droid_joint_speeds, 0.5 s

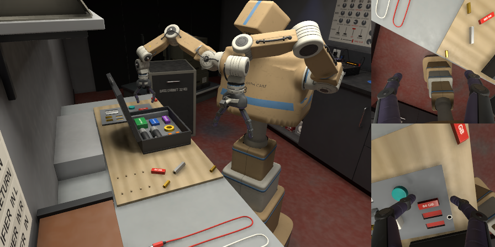R joints 22 116 -65 85 -50 28 -55, 118 -707 68, 0 0 -100, -65 76 0, 72, tips 0 -45 146, 0 44 146. L joints 132 -6 -119 76 -67 48 -99, 405 59 228, 0 0 -100, 0 -100 0, 126, tips 0 75 146, 0 -74 147. Torso joints 510. Base. Camera 1200 458 686, -71 -55 -45, -61 79 -1

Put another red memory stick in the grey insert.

[0.43, 0.08, -0.62, -0.34, 0.01, 0.21, 0.74, 0.42, 0.000, 0.000, 0.000, 0.000, 0.000, 0.000, 0.00, 0.00, 0.00, -0.01, 0.00, 0.00, 0.00, 0.00, 0.000, 0.000, 0.000, 0.000, 0.000, 0.000, 0.000, 0.000, 0.000, 0.000]
